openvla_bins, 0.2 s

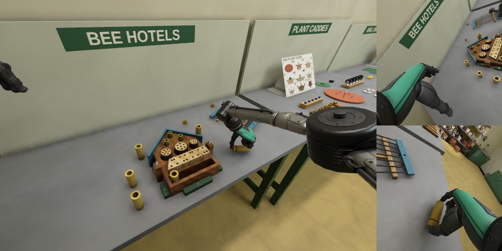R 244 97 695, -1 80 59, 100 2 -1, 48, tips 15 4 125, 16 90 126, 6 45 63, -10 42 56, -22 42 51. L -363 -47 271, -1 81 59, -7 59 -80, 96, tips 15 12 123, 21 -106 124, 4 -106 125, -13 -107 122, -28 -104 102. Base. Head -5 31. Camera 521, 1 -81 -59

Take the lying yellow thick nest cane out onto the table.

128 132 131 128 128 128 86 128 128 128 128 128 128 128 128 128 128 128 128 128 128 128 128 128 128 128 128 128 255 128 128 128 128 128 128 128 128 128 128 128 128 128 128 128 128 128 128 128 128
